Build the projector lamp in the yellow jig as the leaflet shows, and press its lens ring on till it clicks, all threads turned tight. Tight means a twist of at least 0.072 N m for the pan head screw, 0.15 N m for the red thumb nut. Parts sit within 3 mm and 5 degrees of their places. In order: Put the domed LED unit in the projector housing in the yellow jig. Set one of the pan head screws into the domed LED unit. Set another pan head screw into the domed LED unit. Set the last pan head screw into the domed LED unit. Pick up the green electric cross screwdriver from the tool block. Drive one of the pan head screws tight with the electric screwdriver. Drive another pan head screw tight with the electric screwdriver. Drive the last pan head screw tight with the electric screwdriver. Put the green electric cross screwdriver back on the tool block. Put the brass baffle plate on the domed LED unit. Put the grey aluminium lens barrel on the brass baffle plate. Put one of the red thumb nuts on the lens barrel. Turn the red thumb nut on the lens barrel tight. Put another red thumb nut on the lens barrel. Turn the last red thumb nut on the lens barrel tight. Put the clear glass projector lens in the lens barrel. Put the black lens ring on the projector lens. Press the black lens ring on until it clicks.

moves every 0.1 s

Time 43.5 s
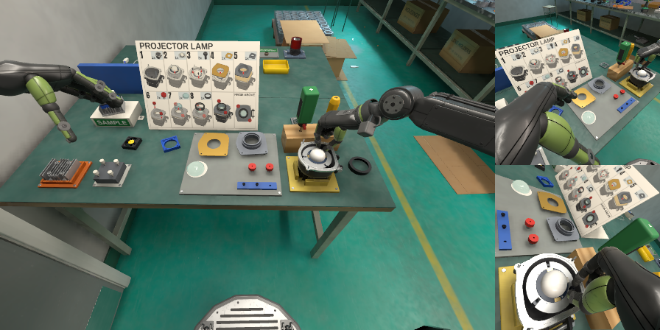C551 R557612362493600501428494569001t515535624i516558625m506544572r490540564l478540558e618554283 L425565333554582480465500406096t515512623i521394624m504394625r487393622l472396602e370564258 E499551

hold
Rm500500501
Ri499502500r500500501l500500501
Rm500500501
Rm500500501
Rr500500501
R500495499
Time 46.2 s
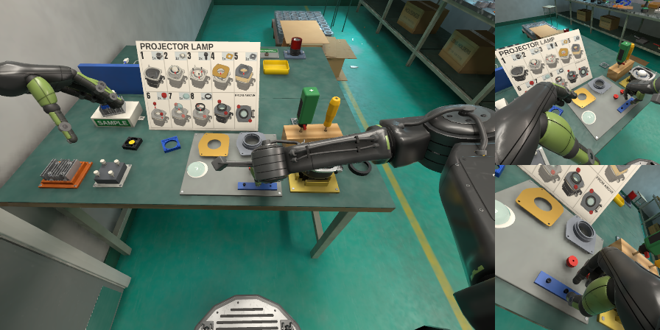C551 R508626341500600501503499600006t515532624i515562625m506544574r490540566l479539559e582558309 L426566333554582480465500406096t515512623i521394624m504394625r487393622l472396602e371564258 E499551

hold
hold
hold
R501506500
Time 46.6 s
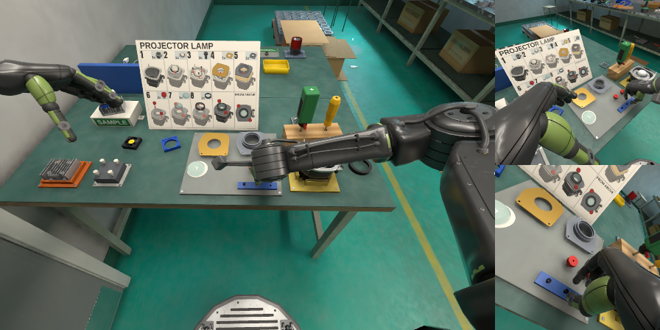C551 R508625341500600501503499600006t515532624i515562625m506544574r490540566l479539559e582557309 L426565333554582480465500406096t515512623i521394624m504394625r487393622l472396602e371564258 E499551

R501511500
R501512499
R501509499
R501507499
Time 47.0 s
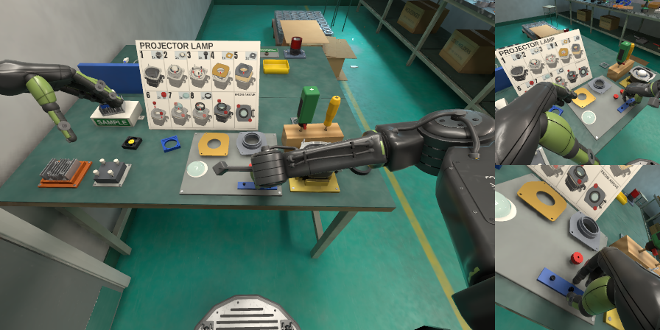C551 R508631341500600501502499600006t515532624i515562625m506544574r490540566l479539559e581561309 L426565333554582480465500406096t515512623i521394624m504394625r487393622l472396602e371564258 E499551

R501505499
hold
R501500499
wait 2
Rt500504500i501495500
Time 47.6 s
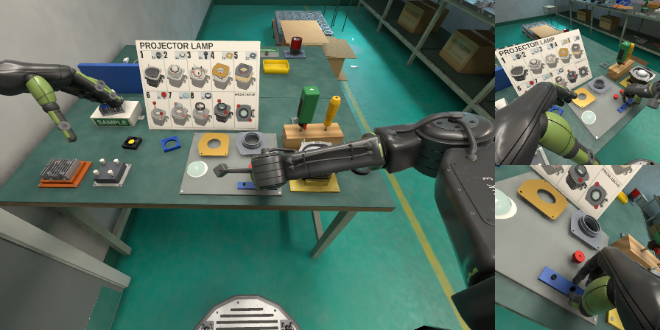C551 R508632341500600501502499600006t515532624i515562625m506544574r490540566l479539559e581562309 L426565333554582480465500406096t515512623i521394624m504394625r487393622l472396602e371564258 E499551

hold
Rt500504500
Rt500501500
Rm500500499r500500499
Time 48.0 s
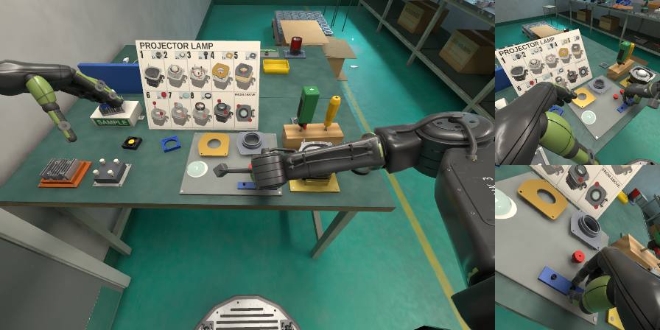C551 R508632341500600501502499600000t515535624i516558626m506544574r490540566l479539559e581562309 L426565333554582480465500406096t515512623i521394624m504394625r487393622l472396602e371564258 E499551

Rt500501500i500498500
Rl500501499
Rm500500499r500500499
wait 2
R501492499
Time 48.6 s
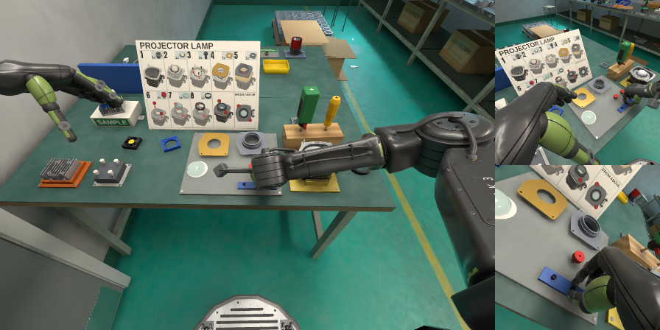C551 R508632341500600501502499600000t515535625i516557626m506544573r490540565l479540558e581562309 L426565333554582480465500406096t515512623i521394624m504394625r487393622l472396602e371564258 E499551

R503483500
R512474504t500503499i500498499
R523469508e522479493
R531465510e528475489
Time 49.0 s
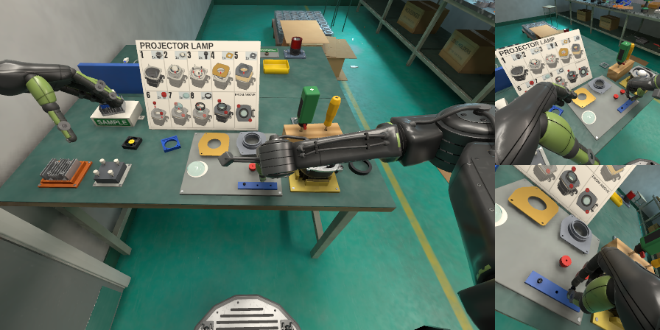C551 R513622343500600501503499600000t515536624i516557626m506544573r490540565l479540558e587556308 L426566333554582480465500406096t515512623i521394624m504394625r487393622l472396602e371564258 E499551

R535463512t500502500e530474485
R538464513
R539466513
R542476514
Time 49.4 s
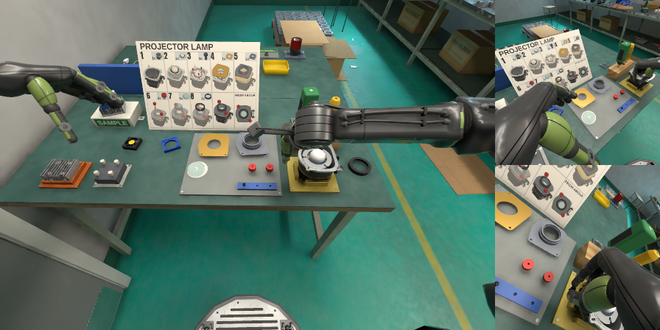C551 R528608349500600501502499600000t515536625i516557625m506544573r490540565l479540558e600547300 L426566333554582480465500406096t515512623i521394624m504394625r487393622l472396602e371564258 E499551

R543487515
R535501512
R524512507
R512517503
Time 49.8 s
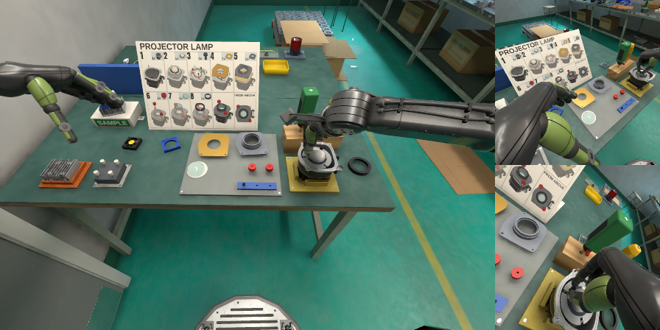C551 R543607354500600501502499600000t515536625i516557625m506544573r490540565l479540558e609548292 L425566334554582480465500406096t515512623i521394624m504394625r487393622l472396602e370564258 E499551

R504514501e500504500
R500508499
hold
hold
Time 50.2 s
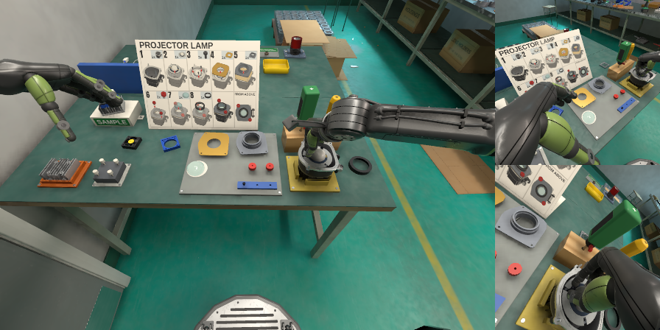C551 R544610354500600501502499600000t515536625i516557625m506544573r490540565l479540558e610548292 L425565333554582480465500406096t515512623i521394624m504394625r487393622l472396602e371564258 E499551

hold
R501501499
R500502499
R500503498
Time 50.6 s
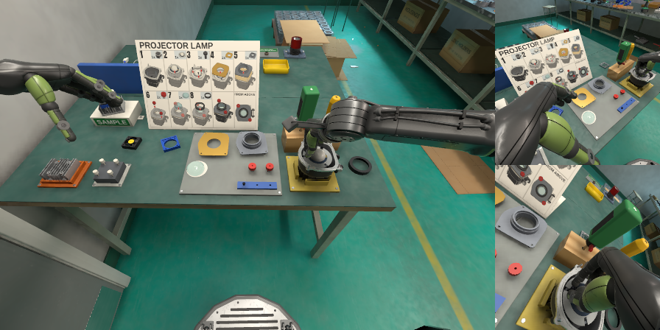C551 R544611354500600501502499600000t515536625i516557625m506544573r490540565l479540558e610548292 L425565333554582480465500406096t515512623i521394624m504394625r487393622l472396602e371564258 E499551

R500502498
R501501499
hold
hold
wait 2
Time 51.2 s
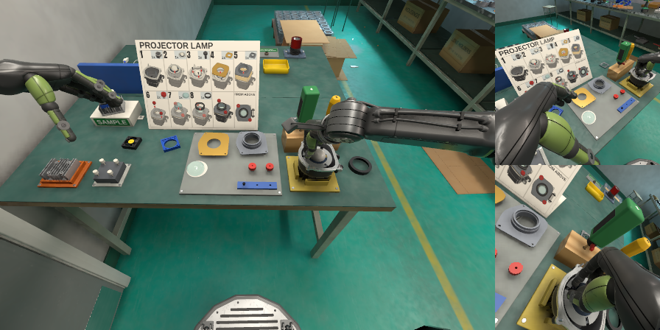C551 R544612354500600501502499600000t515536625i516557625m506544573r490540565l479540558e609549292 L425565333554582480465500406096t515512623i521394624m504394625r487393622l472396602e371564258 E499551

R501499498
R501500498
R501500499
R501500499
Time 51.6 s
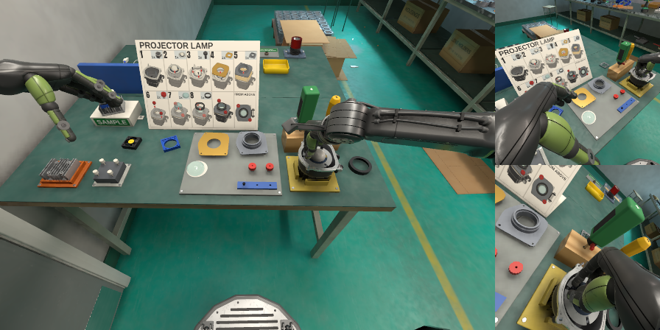C551 R544612354500600501503499600000t515536625i516557625m506544573r490540565l479540558e610549292 L425565333554582480465500406096t515512623i521394624m504394625r487393622l472396602e371564258 E499551

R501500499
R501500499
R501500499
hold
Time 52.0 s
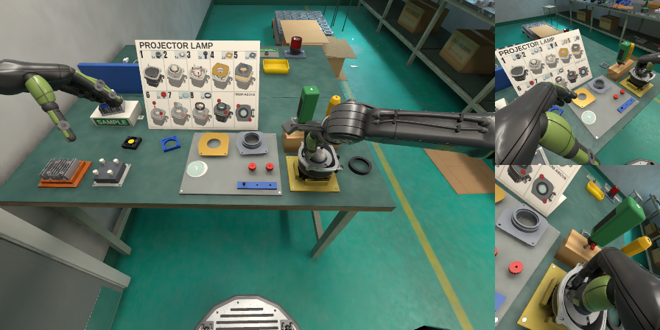C551 R544612354500600501502499600000t515536625i516557625m506544573r490540565l479540558e610549292 L425565333554582480465500406096t515512623i521394624m504394625r487393622l472396602e371564258 E499551

hold
hold
Rt500501500i500499500
Rt499500500i500499500
Rt500498500i500502500
